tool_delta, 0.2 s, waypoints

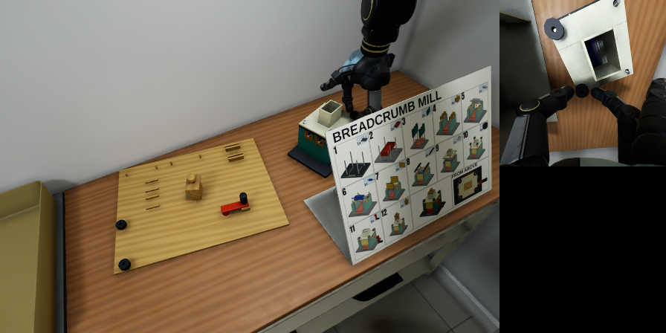R 254 508 645, -2 100 6, -35 -6 93, 30, tips 0 -28 176, 30 121 161, 0 26 178, -30 125 157. Base. Camera 653, -6 74 67, 100 8 0

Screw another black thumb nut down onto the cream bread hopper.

R500500500500500499501t500500500i500504496m500499500r500499500
